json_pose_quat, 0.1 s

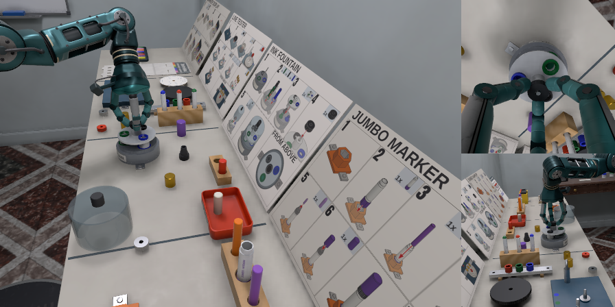R 488 101 939, 0 0 -100, -3 100 0, 24, tips 0 -20 152, 18 10 152, -18 10 152. Camera 447 -706 1361, 31 78 -55, 94 -34 4
{"arm": {"position": [0.488, 0.101, 0.939], "rotation": [0.001, -0.015, 1.000, 0.000], "gripper": 0.024, "thumb": [0.000, -0.020, 0.152], "index": [0.018, 0.010, 0.152], "middle": [-0.018, 0.010, 0.152]}}

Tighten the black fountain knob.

{"arm": {"position": [0.488, 0.101, 0.940], "rotation": [0.002, -0.009, 1.000, 0.001], "gripper": 0.026, "thumb": [0.000, -0.021, 0.152]}}
